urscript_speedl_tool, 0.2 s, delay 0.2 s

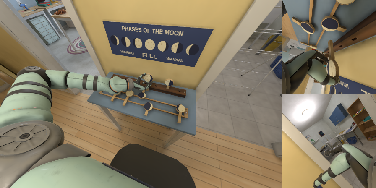R 353 30 240, -29 5 96, 96 3 28, 81, tips 13 -10 103, 18 89 104, 3 90 105. L 23 404 405, 65 -10 76, -61 -66 44, 33, tips 13 -8 104, 13 -70 105, 5 -38 52. Base. Head 20 46. Camera 1347, -4 81 59, 100 5 0

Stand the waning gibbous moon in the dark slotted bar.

speedl(in_tool([0.000, 0.000, 0.000, 0.00, 0.00, 0.00]), a=5) # right
rq_move(0) # right
set_thumb([0.000, 0.000, 0.000]) # right
set_index([0.000, 0.000, 0.000]) # right
set_middle([0.000, 0.000, 0.000]) # right
speedl(in_tool([0.035, -0.052, 0.093, -0.27, -0.34, 0.14]), a=5) # left
rq_move(198) # left
set_thumb([0.000, 0.000, 0.000]) # left
set_index([0.000, 0.000, 0.000]) # left
set_middle([0.000, 0.000, 0.000]) # left
set_base([0.000, 0.000, 0.00])
set_head([0.00, 0.00])
